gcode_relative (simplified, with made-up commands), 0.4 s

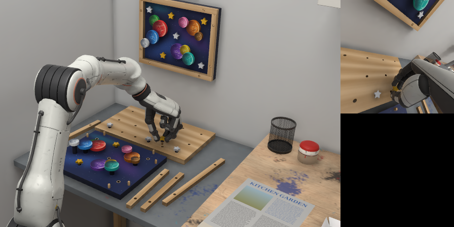R 720 89 67, -1 -1 -100, 78 -63 0, 12, tips 21 49 176, 33 83 178, 9 83 178, -14 60 80, -31 60 73. Base. Camera -470 -688 886, 75 47 -46, 55 -84 3

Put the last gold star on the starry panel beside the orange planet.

G91 G1 X-41.6 Y-2.2 Z26.9 A0.4 B-0.1 C10.2 S0.0
M100 (thumb) -0.1 0.6 -1.0
M100 (ring) 0.2 0.6 -0.9
